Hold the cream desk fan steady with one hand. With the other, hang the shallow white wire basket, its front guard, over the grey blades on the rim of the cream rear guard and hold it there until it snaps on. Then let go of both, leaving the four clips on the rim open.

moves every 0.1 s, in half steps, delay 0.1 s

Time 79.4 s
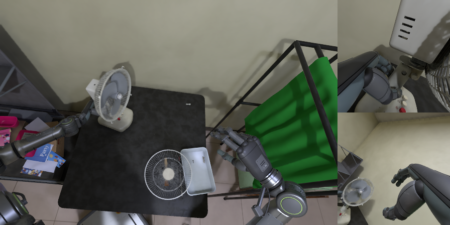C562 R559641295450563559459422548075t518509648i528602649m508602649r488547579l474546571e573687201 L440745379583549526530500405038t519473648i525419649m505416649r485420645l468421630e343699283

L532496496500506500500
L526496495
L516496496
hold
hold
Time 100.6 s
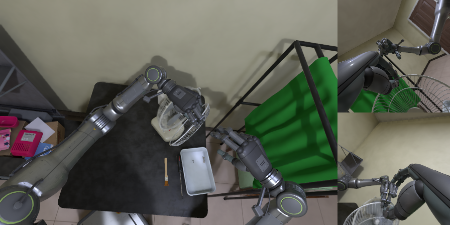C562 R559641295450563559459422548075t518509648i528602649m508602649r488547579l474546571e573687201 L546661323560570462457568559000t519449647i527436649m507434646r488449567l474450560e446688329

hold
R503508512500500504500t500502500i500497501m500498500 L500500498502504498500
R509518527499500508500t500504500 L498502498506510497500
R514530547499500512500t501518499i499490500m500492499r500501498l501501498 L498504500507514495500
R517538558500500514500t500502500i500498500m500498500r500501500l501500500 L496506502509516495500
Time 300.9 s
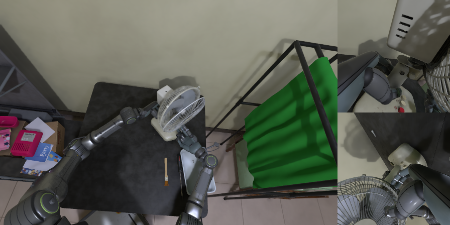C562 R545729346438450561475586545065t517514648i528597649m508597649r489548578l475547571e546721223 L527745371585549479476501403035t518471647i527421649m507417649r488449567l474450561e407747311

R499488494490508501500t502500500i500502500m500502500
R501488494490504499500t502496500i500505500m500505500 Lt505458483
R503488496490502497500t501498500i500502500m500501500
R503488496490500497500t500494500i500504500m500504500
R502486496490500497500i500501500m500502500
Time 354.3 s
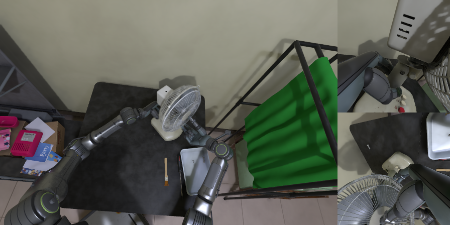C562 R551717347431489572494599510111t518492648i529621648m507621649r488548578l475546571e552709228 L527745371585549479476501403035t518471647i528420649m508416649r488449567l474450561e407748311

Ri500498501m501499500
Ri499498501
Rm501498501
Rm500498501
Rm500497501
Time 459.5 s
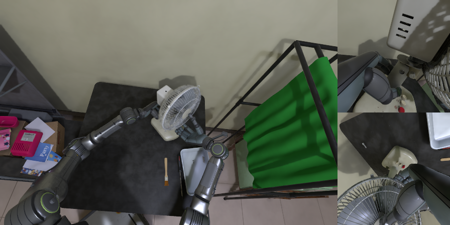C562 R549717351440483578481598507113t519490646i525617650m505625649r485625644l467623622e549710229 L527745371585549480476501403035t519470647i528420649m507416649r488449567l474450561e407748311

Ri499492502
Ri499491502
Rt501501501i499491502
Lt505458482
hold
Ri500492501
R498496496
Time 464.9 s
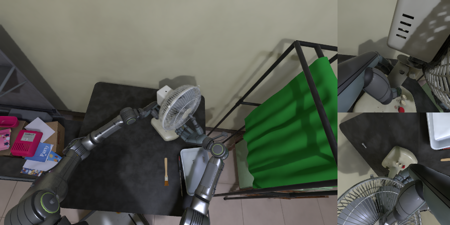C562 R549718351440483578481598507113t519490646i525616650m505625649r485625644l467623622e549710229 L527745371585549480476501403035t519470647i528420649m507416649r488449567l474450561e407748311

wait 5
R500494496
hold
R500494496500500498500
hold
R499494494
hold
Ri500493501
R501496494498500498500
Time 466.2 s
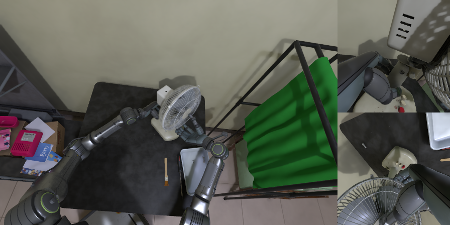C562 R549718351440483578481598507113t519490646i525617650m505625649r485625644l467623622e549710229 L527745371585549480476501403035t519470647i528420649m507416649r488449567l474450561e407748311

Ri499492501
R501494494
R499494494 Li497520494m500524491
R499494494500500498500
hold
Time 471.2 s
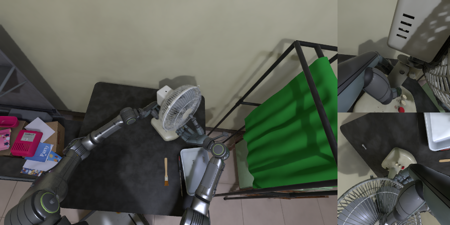C562 R550718350439484578482598506111t519490646i525614650m505625649r485625644l467623622e550710229 L527745371585549480476501403035t519470647i528420650m509416649r488449567l474450561e407748311

Ri499495501
R498498496
hold
hold
Rt501501501
R497498494i500495501
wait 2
Rt500502500
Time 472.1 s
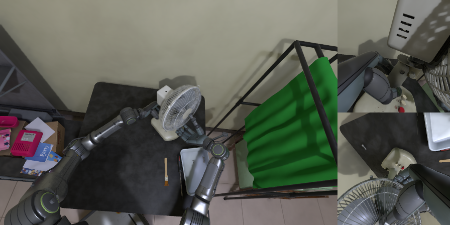C562 R550718350439484578482598506111t519490646i524613651m505625649r485625644l467623622e550711228 L527745371585549480476501403035t519470647i528420650m509416649r488449567l474450561e407748311

hold
Ri500497501
R500498496
Ri500496501
Ri500497500
Ri500499500
R498498496
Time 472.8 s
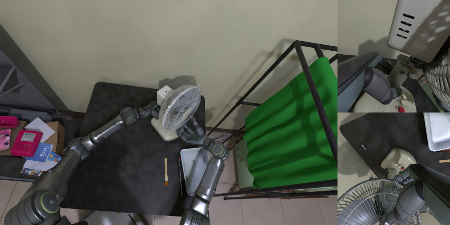C562 R550719350439484578482598506110t519491646i525612651m505625649r485625644l467623622e550710228 L527745371585549480476501403035t519470647i528420650m509416649r488449567l474450561e407748311

hold
Ri500499500
Ri499500500
hold
hold
Ri500499500
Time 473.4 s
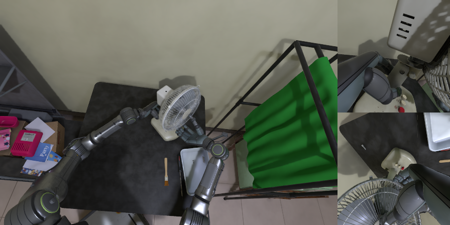C562 R549719350439485578482598506111t519491646i524615651m505625649r485625644l467623622e549710229 L527745371585549480476501403035t519470647i528420650m509416649r488449567l474450561e407748311

hold
Ri501500500
Rt501500500i500499500
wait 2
Ri500499500
hold
Ri500498501
Ri500497501
Ri500496501
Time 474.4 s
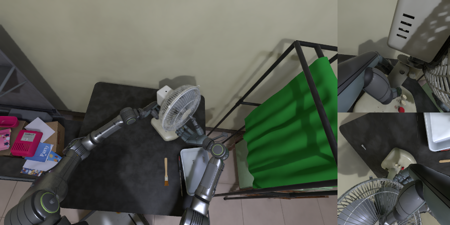C562 R549719350439485578482598506111t520491646i525616650m505625649r485625644l467623622e549710229 L527745371585549480476501403035t519470647i528420650m509416649r488449567l474450561e407748311

hold
hold
hold
Rt500501500
hold
hold
Rt499500500
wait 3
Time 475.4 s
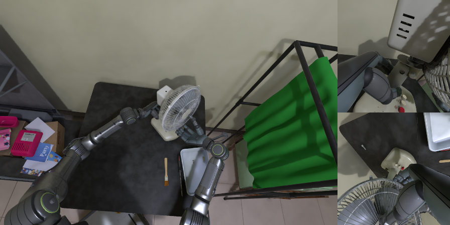C562 R549719350439485578482598506111t520491646i525615651m505625649r485625644l467623622e549710229 L527745371585549480476501403035t519470647i528420650m509416649r488449567l474450561e407748311

hold
Ri500498500
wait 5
Ri499497501
hold
Ri499496501
Lt507457482i498520494m498524492
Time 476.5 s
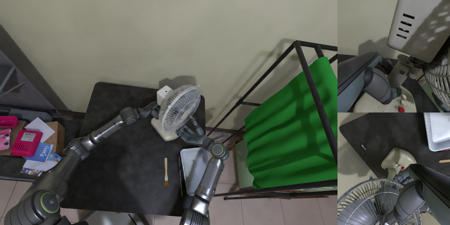C562 R549719350439485578482598506111t519491646i524615651m505625649r485625644l467623622e549710229 L527745371585549480476501403035t519470647i528420650m509416649r488449567l474450561e407748311

hold
Rt499498501
Rt499497501i500497501
hold
Rt500499500i501499500
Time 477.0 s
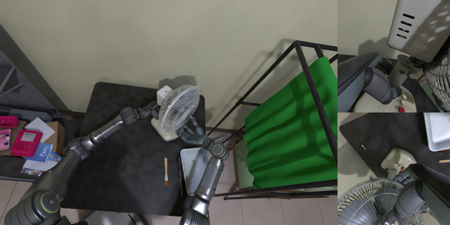C562 R549719350439485578482598506113t518489647i524613651m505625649r485625644l467623622e549710229 L527745371585549480476501403035t519470647i529420650m508415649r488449567l474450561e407748311

Rt500499500i501500500
Ri500501499
Ri500501500
Ri500501500
Ri500499500
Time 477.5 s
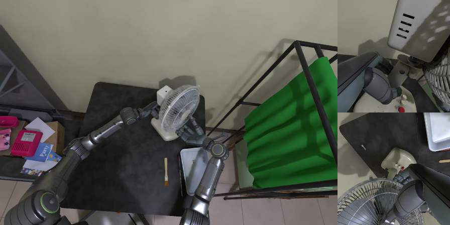C562 R549719350439485578482598506114t518487647i525615650m505625649r485625644l467623622e549710229 L527745371585549480476501403035t519470647i529420650m508415649r488449567l474450561e407748311

Ri500499500
R499496494498500502500
Ri499499500
R497496494498500502500
R498496496498500502500
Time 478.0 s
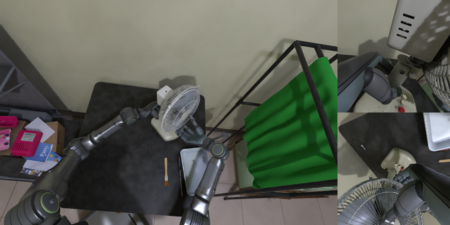C562 R549719350440485578482598505114t518487647i525617650m505625649r485625644l467623622e550710229 L527745371585549480476501403035t519470647i529420650m508415649r488449567l474450561e407748311

R498496496498502502500i500496501
R498496496498502504500
Ri500495501
R498496496498500502500
R498496496496500502500
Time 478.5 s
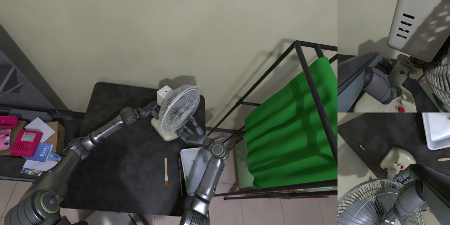C562 R549719350441485579480598504114t518487647i525615650m505625649r485625644l467623622e550710229 L527745371585549480476501403035t519470647i529420650m508415649r488449567l474450561e407748311

hold
R497496494496500502500
R497496494498500502500
hold
hold
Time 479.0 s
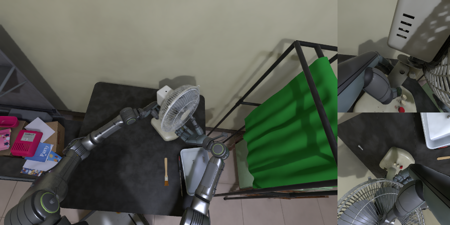C562 R549719350441486579478598502114t518487647i525614651m505625649r485625644l467623622e550710229 L527745371585549480476501403035t519470647i529420650m508415649r488449567l474450561e407748311

hold
R500498496
Ri499497501
hold
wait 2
Ri500499500
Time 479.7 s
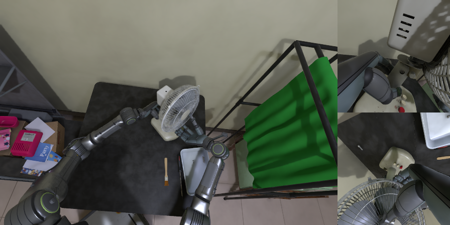C562 R549719350441485579478598501114t518487647i524613651m505625649r485625644l467623622e550709229 L527745371585549480476501403035t519470647i529420650m508415649r488449567l474450561e407748311

R497498494
Ri500501500
hold
R500498496
Ri500500499
Ri501501499
Ri501502499
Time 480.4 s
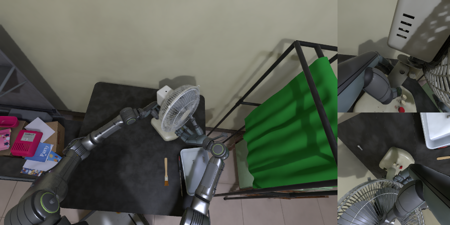C562 R549719350441485579478598501114t518487647i524615651m505625649r485625644l467623622e550710229 L527745371585549480476501403035t519470647i529420650m508415649r488449567l474450561e407748311

Ri500499501
Ri500496501
Rt499501500i500497501
Ri500499500
hold
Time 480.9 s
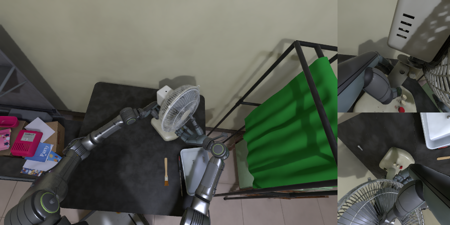C562 R549719350441485579478598501114t518487647i525616650m505625649r485625644l467623622e550709229 L527745371585549480476501403035t519470647i529420650m508415649r488449567l474450561e407748311

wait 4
Rt501500500
Ri499498500
hold
hold
hold
Ri500497501
Rt500501499
Ri500496501
Rt500503500i499495501
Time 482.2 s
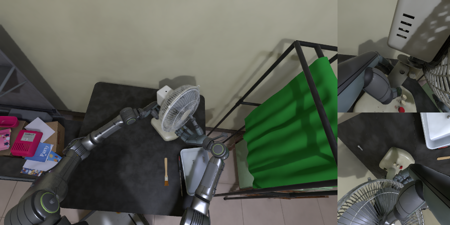C562 R549719350441485579478598502114t519488646i525616650m505625649r485625644l467623622e550710229 L527745371585549480476501403035t519470647i529420650m508415649r488449567l474450561e407748311

Rt500501501
Rt500499501
Ri500497501
hold
Ri500498500
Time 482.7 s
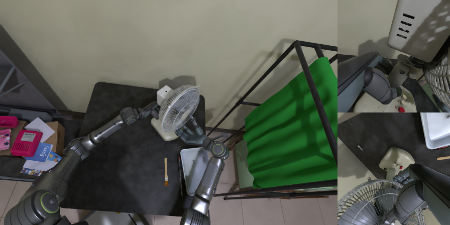C562 R549719350441485579478598502114t518487647i524614651m505625649r485625644l467623622e550709229 L527745371585549480476501403035t519470647i529420650m508415649r488449567l474450561e407748311

Ri500499500
Ri501500500
hold
Ri501500500
hold
Ri499500500
Rt499500500i499500500
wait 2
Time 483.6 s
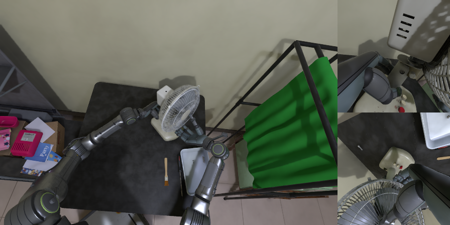C562 R549719350441485579478598502114t518487647i525616650m505625649r485625644l467623622e550709229 L527745371585549480476501403035t519470647i529420650m508415649r488449567l474450561e407748311

hold
Ri500500499
hold
Ri499500500
Ri500499501
Ri500497501
Rt501500500i500495501
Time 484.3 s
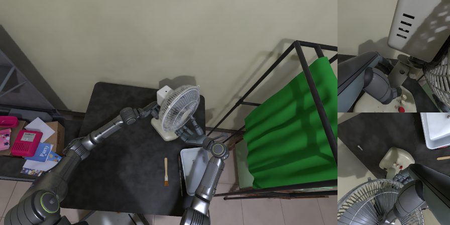C562 R549719350441485579478598502114t518487647i524618650m505625649r485625644l467623622e550709229 L527745371585549480476501403035t519470647i529420650m508415649r488449567l474450561e407748311

Ri500496501
Rt501501500i500495501
hold
R497498494i500497500
R499502494t499500500i499497501
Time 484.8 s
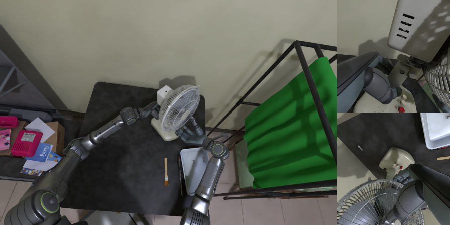C562 R549719350441485579478598501114t518487647i525614651m505625649r485625644l467623622e550709229 L527745371585549480476501403035t519470647i529420650m508415649r488449567l474450561e407748311

R501508492i499499500
R503510492i499498500
R503510492i500499500
R503510492i500496501
R497506488502500498500i500495501
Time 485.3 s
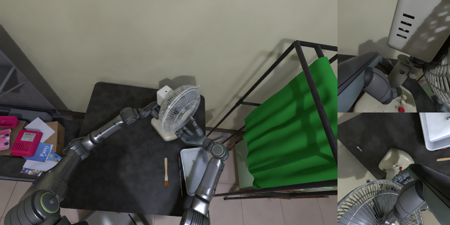C562 R550721349441485579478598501114t518487647i524614650m505625649r485625644l467623622e550710228 L527745371585549480476501403035t519470647i529420650m508415649r488449567l474450561e407748311

R482498482505500493500i500496501
R474492481510498487500
R482490488516498482500
R500492500520496479500i500499500
R511494509521494477500i501500500
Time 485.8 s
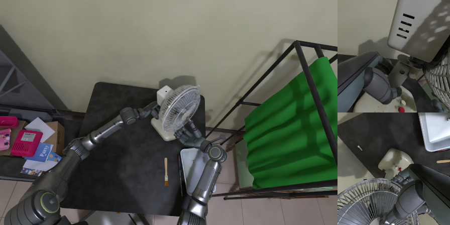C562 R547722347440486578484598505114t518487647i524613651m505625649r485625644l467623622e547716226 L527745371585549480476501403035t519470647i529420650m508415649r488449567l474450561e407748311

R516496512521494477500i500501500
R518494512521494477500i501500500
R518494512521496475500i500500499
R518492512521496475500t501500500i500499500
R518492514521496475500
